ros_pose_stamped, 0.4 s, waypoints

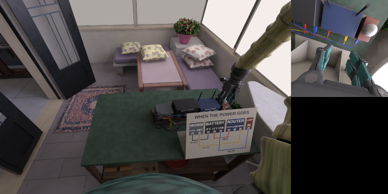R 595 -639 229, -7 -1 -100, -6 -100 1, 54. Base. Head -12 45. Camera 129 -19 851, 69 -15 -71, -21 -98 0
pose: {position: {x: 0.5953, y: -0.6391, z: 0.2290}, orientation: {x: 0.999, y: -0.031, z: -0.035, w: 0.006}}
gripper: {position: 0.0539}
base: {forward: 0.0000, left: 0.0000, turn_left: 0.000}
head: {pan: -0.211, tilt: 0.786}

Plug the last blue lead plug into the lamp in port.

pose: {position: {x: 0.5981, y: -0.5111, z: 0.2567}, orientation: {x: 0.999, y: -0.030, z: 0.034, w: 0.005}}
gripper: {position: 0.0679}
